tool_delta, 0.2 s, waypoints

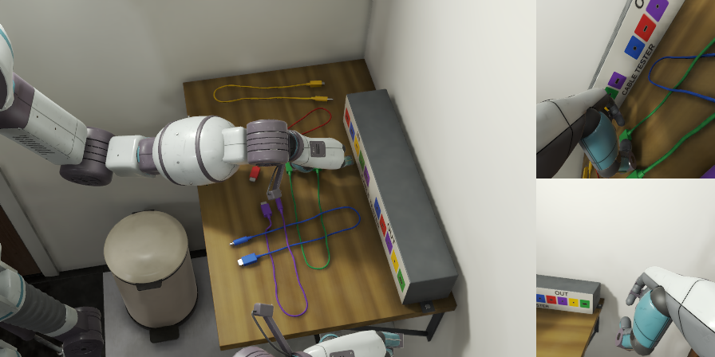R 151 1052 419, 26 85 45, 96 -28 -3, 14, tips 24 34 133, 26 83 136, 9 54 93. L 108 1199 905, 0 88 47, -99 5 -10, 17, tips 24 -32 133, 26 -84 135, 8 -54 92. Base. Camera 1205, -1 81 59, 100 1 0

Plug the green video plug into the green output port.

R500500500500500500501t500500500i500499500m500500500 L503502505500500500499t500500500i500500500m500501500 B500500500
